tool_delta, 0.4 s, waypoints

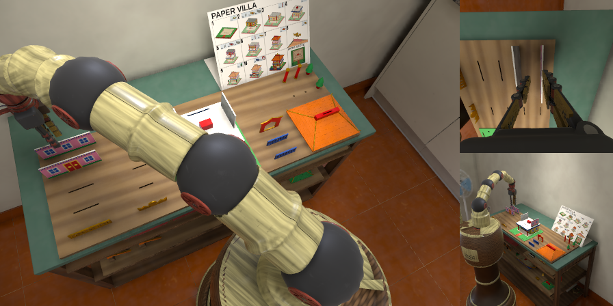R -499 849 489, 1 100 -1, -45 1 89, 28. Base. Camera 984, 5 88 47, 100 -6 0

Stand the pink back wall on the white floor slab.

R514516547499501504500 B500500500
